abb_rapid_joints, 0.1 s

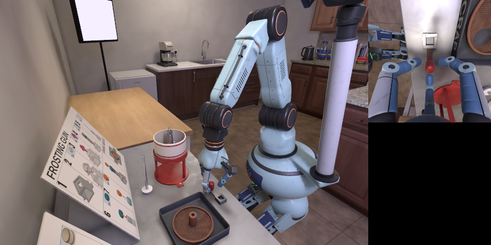R joints -31 8 122 -9 41 48, 313 193 33, 0 -1 -100, 98 -19 0, 41, tips 0 -29 146, 25 14 146, -25 14 146. Torso joints 190. Base. Camera 492 681 498, -16 -89 -42, -98 18 -2
MoveAbsJ [-31.0,8.0,122.0,-8.9,41.5,48.3], vmax, fine, tool0;
g_MoveTo 41.3;
Set_thumb [0.0,-28.6,146.5];
Set_index [24.8,14.4,146.3];
Set_middle [-24.9,14.4,146.3];
Set_torso [190.1];
Set_base [0.0,0.0,0.0];

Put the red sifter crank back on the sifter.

MoveAbsJ [-30.9,8.2,122.2,-9.0,41.0,48.4], vmax, fine, tool0;
g_MoveTo 41.6;
Set_thumb [0.0,-28.3,146.2];
Set_index [24.7,14.1,146.0];
Set_middle [-24.9,14.3,146.1];
Set_base [0.0,-0.1,0.0];
